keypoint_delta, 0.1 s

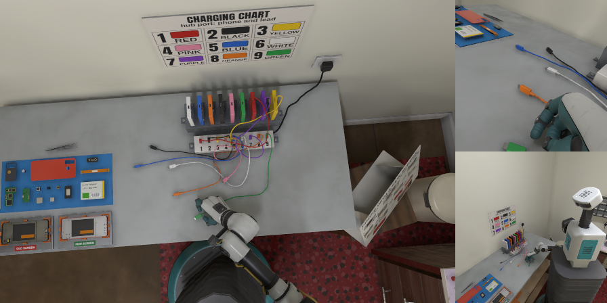R -104 1253 -14, -42 88 -22, -52 -3 86, 9, tips 18 30 107, 18 64 107, 7 44 74, -10 41 65, -22 39 59. Base. Camera 2091, -1 99 17, 100 1 0

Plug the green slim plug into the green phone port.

R493516497498500502502500494t500500500m500500500r500500499l501500499 B500500500
